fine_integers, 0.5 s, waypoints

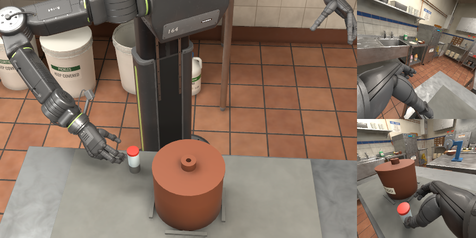R 394 -358 114, 13 72 -68, 98 -18 0, 50, tips 13 8 105, 20 70 106, 5 71 106, -8 34 56, -18 33 50. L 486 228 366, 45 -65 -61, -81 -59 3, 81, tips 13 10 103, 18 -89 104, 3 -89 105, -11 -90 102, -24 -88 86. Base. Camera 1298 -608 1140, -64 31 -70, 44 90 -1
39400,-35775,11396,-19137,-15985,-8278,5010,1261,790,10463,1951,7023,10554,537,7096,10567,-800,3392,5552,-1785,3285,5033,48559,22786,36596,22270,-11133,10702,8060,1263,1029,10332,1775,-8898,10427,333,-8948,10526,-1057,-9014,10208,-2365,-8786,8575,0,0,0

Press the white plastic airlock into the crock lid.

39652,-33895,9196,-19154,-15904,-8302,4190,1261,1290,10463,1951,6623,10554,537,6596,10567,-802,3403,5556,-1772,3284,5037,48496,22757,36519,22253,-11125,10728,8060,1263,1029,10332,1775,-8898,10428,333,-8947,10526,-1057,-9014,10208,-2365,-8786,8575,-1,3,4
